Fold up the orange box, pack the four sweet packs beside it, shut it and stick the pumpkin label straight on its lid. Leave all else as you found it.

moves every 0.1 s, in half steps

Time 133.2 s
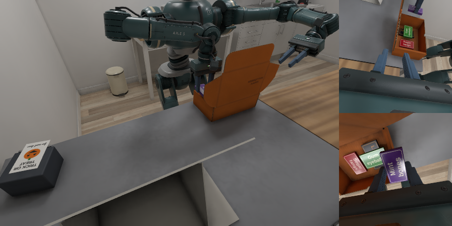C539 R534593401499600500406499467044e458528397 L615576415425557467460500591034e655543509

R601504538499494498500e604488490
R601504538499494498500
R601504538500494500500
R600506536500494500500
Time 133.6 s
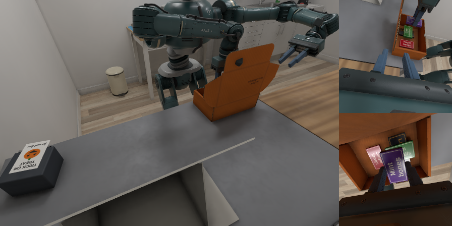C539 R556594409499600500407499463044e481527396 L615576415425557467460500591034e655543509

R595516535499494498500
R584532531499494498500e585516517
R555560520e559528511
R523582508501498497500e530542501
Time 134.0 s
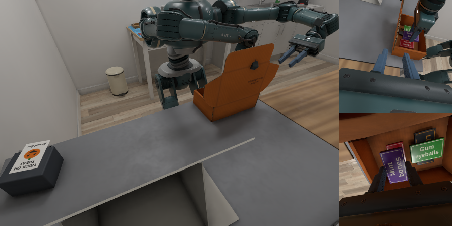C539 R571603415499600500408499460044e499531399 L615575415425557467460500591034e655543509

R503580501e511544496
R499562498e505532497
R499544498
R500530500500500500510
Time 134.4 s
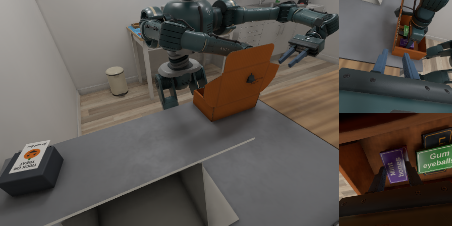C539 R571615415500600500408500460044e501538399 L615576415425557467460500591034e655543509

R498516501500500500505
hold
hold
R500500500500500500510
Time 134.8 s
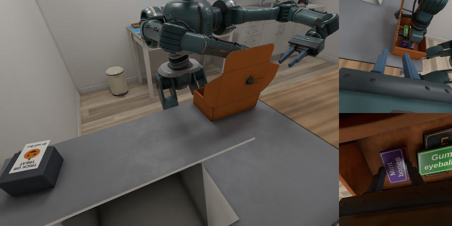C539 R571616415500600500408500460049e501539399 L615575415425557467460500591034e655543509

hold
hold
hold
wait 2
R500454500
